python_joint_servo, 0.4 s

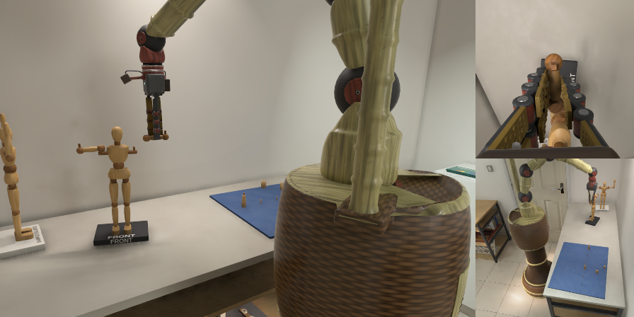R joints 1 14 39 72 -2 56 126, 657 -12 1148, -1 -2 -100, -81 58 -1, 15. Torso joints 378. Base. Camera -144 776 1341, 52 -82 -24, -84 -54 3
arm.servo_j([0.010, 0.245, 0.676, 1.248, -0.028, 0.976, 2.200])
arm.gripper.move(0.015)
torso.move(0.378)
base.move(0.000, 0.000, 0.000)

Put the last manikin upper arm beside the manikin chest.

arm.servo_j([-0.047, 0.264, 0.653, 1.220, -0.021, 1.005, 2.383])
arm.gripper.move(0.000)
